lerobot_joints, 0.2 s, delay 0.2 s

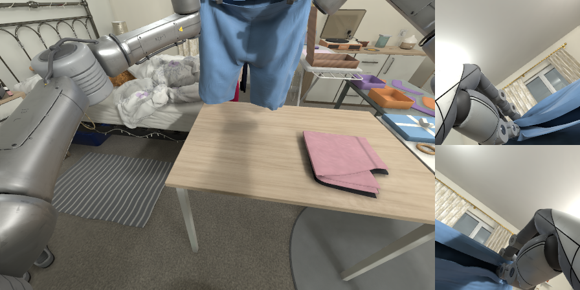R joints 99 42 -53 55 -163 37 -122, 943 -148 1285, 91 0 -42, 42 0 91, 0, tips 17 44 134, 26 53 135, 7 55 134, -11 51 132. L joints 94 44 -68 61 1 -36 86, 942 181 1287, 91 0 -41, -41 0 -91, 0, tips 17 -39 134, 26 -55 136, 4 -55 137, -11 -51 132. Torso joints 548. Base. Camera 140 14 1256, 75 13 -65, 16 -99 0
{"right_j1.pos": 98.8, "right_j2.pos": 42.4, "right_j3.pos": -53.0, "right_j4.pos": 55.4, "right_j5.pos": -162.9, "right_j6.pos": 37.1, "right_j7.pos": -121.5, "right_grip.pos": 0, "right_thumb_x.pos": 17.5, "right_thumb_y.pos": 43.7, "right_thumb_z.pos": 133.7, "right_index_x.pos": 26.2, "right_index_y.pos": 53.4, "right_index_z.pos": 135.5, "right_middle_x.pos": 6.5, "right_middle_y.pos": 55.0, "right_middle_z.pos": 134.4, "right_ring_x.pos": -11.0, "right_ring_y.pos": 50.9, "right_ring_z.pos": 131.7, "left_j1.pos": 94.2, "left_j2.pos": 44.2, "left_j3.pos": -68.2, "left_j4.pos": 60.6, "left_j5.pos": 1.2, "left_j6.pos": -36.1, "left_j7.pos": 86.2, "left_grip.pos": 0, "left_thumb_x.pos": 16.6, "left_thumb_y.pos": -38.8, "left_thumb_z.pos": 134.4, "left_index_x.pos": 25.9, "left_index_y.pos": -55.1, "left_index_z.pos": 136.0, "left_middle_x.pos": 3.9, "left_middle_y.pos": -54.8, "left_middle_z.pos": 137.2, "left_ring_x.pos": -11.3, "left_ring_y.pos": -51.4, "left_ring_z.pos": 131.7, "t1.pos": 548.1, "forward.pos": 0.0, "left.pos": 0.0, "turn_left.pos": 0.0}

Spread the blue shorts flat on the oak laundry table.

{"right_j1.pos": 111.3, "right_j2.pos": 33.9, "right_j3.pos": -92.1, "right_j4.pos": 36.3, "right_j5.pos": -164.5, "right_j6.pos": 24.7, "right_j7.pos": -86.1, "right_grip.pos": 0, "right_thumb_x.pos": 21.4, "right_thumb_y.pos": 77.3, "right_thumb_z.pos": 115.8, "right_index_x.pos": 19.0, "right_index_y.pos": 32.7, "right_index_z.pos": 125.1, "right_middle_x.pos": 5.7, "right_middle_y.pos": 45.7, "right_middle_z.pos": 129.5, "right_ring_x.pos": -11.0, "right_ring_y.pos": 51.6, "right_ring_z.pos": 131.5, "left_j1.pos": 92.5, "left_j2.pos": 34.1, "left_j3.pos": -64.1, "left_j4.pos": 38.1, "left_j5.pos": -15.2, "left_j6.pos": -22.4, "left_j7.pos": 96.2, "left_grip.pos": 0, "left_thumb_x.pos": 21.1, "left_thumb_y.pos": -76.0, "left_thumb_z.pos": 115.8, "left_index_x.pos": 19.1, "left_index_y.pos": -31.7, "left_index_z.pos": 124.3, "left_middle_x.pos": 5.5, "left_middle_y.pos": -40.3, "left_middle_z.pos": 129.1, "left_ring_x.pos": -11.3, "left_ring_y.pos": -51.8, "left_ring_z.pos": 131.2, "t1.pos": 549.3, "forward.pos": -0.2, "left.pos": 0.0, "turn_left.pos": 0.0}
